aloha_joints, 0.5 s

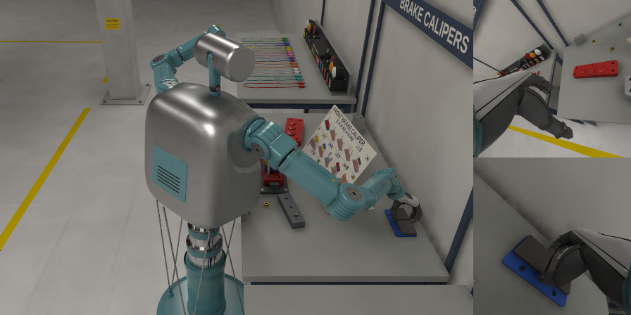R joints 23 63 -23 84 32 -62 61, 494 -569 23, 0 -1 -100, 71 -71 0, 47, tips 15 16 125, 24 78 125, 6 78 125. L joints 94 62 -63 88 79 -79 14, 573 378 319, -2 -1 -100, -99 17 1, 91, tips 15 6 124, 24 -100 125, 6 -100 125. Torso joints 301. Base. Camera -858 -985 1074, 62 58 -53, 69 -72 1
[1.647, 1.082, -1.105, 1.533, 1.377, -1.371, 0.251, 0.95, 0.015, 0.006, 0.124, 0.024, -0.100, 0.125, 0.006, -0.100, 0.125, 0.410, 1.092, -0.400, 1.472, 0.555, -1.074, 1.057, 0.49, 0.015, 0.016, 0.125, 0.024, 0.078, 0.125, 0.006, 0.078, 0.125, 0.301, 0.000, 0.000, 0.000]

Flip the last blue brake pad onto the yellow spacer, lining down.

[1.645, 1.040, -1.078, 1.488, 1.583, -1.573, 0.517, 0.96, 0.015, 0.007, 0.124, 0.024, -0.101, 0.125, 0.006, -0.101, 0.125, 0.480, 1.226, -0.315, 1.629, 0.700, -1.266, 1.014, 0.33, 0.017, 0.046, 0.117, 0.023, 0.064, 0.123, 0.005, 0.064, 0.121, 0.301, 0.000, 0.000, 0.000]
